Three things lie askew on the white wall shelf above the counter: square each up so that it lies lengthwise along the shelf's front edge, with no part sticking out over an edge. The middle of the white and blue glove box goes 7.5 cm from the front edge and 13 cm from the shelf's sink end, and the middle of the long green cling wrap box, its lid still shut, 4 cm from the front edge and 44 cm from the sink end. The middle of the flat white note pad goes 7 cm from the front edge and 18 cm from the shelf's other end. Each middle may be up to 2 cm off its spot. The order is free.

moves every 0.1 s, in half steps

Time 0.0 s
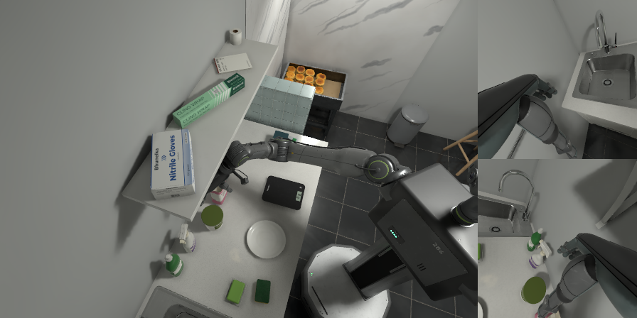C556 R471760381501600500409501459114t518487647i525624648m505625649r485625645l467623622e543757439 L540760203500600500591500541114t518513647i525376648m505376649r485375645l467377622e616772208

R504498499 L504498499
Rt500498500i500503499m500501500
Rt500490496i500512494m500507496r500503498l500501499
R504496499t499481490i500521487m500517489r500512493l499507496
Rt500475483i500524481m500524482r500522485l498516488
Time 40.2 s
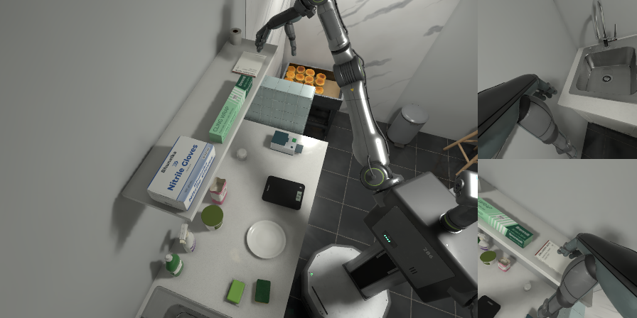C556 R533667495495599485402498520114t518485646i525622649m505626648r485628644l466626621e607681479 L540775203500600500591500541114t518513647i525376648m505376649r485375645l467377622e616787209

Rl500499500
hold
Rl500501500
hold
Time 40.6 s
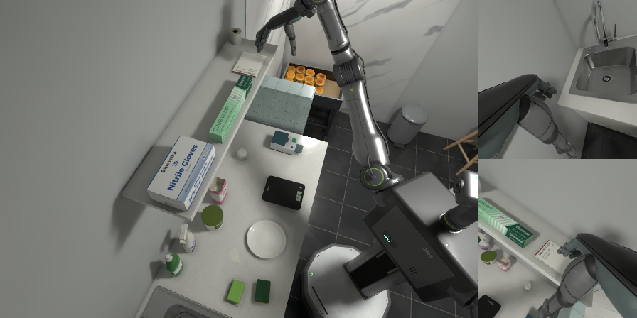C556 R533667495496599485402499520114t518485646i525622649m505626648r485628644l466626620e607680479 L540775203500600500591500541114t518513647i525376648m505376649r485375645l467377622e616787209

hold
hold
hold
hold
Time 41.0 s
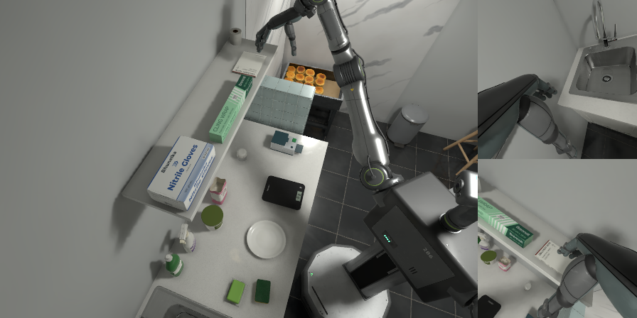C556 R533667495496599485402499520114t518485646i525622649m505626648r485628644l467626621e607680479 L540775203500600500591500541114t518513647i525376648m505376649r485375645l467377622e616787209

hold
hold
hold
hold
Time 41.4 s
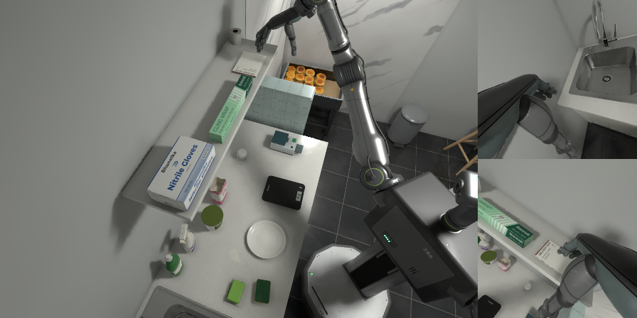C556 R533667495496599485402499520114t518485646i525622649m505626648r485628644l467626621e607680479 L540775203500600500591500541114t518513647i525376648m505376649r485375645l467377622e616787209

done
